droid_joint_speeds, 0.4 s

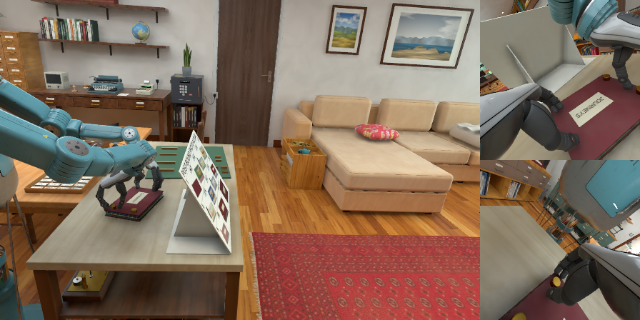R joints 60 15 -70 59 92 -98 -116, 411 -103 841, -4 2 -100, -92 40 5, 30, tips 15 24 124, 21 69 126, 4 69 125. L joints 49 2 -36 48 63 -58 -30, 551 -8 841, -21 -27 -94, -66 74 -7, 58, tips 19 -11 124, 21 -83 125, 5 -84 125. Torso joints 359. Base. Camera 293 -1109 1388, 49 79 -36, 86 -51 6

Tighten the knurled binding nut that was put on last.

[0.00, -0.01, 0.00, -0.01, 0.00, 0.01, -0.01, 0.82, 0.000, 0.016, -0.002, 0.000, -0.019, 0.000, 0.000, -0.016, -0.002, 0.00, 0.00, 0.00, 0.00, 0.00, 0.00, 0.00, 0.39, 0.000, 0.000, 0.000, 0.000, 0.000, 0.000, 0.000, 0.000, 0.000, 0.000, 0.000, 0.000, 0.000]
